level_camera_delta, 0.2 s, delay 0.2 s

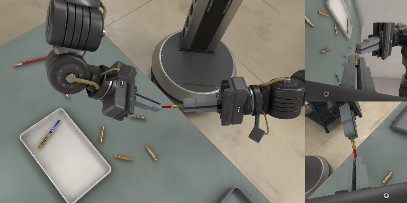R 63 502 224, 83 55 -5, -1 -9 -100, 3. L 141 496 225, -97 25 -2, -24 -90 35, 6. Camera 636, 10 90 42, 99 -11 0

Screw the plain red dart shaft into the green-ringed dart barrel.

R500500500500500500515 L500500500500500500494
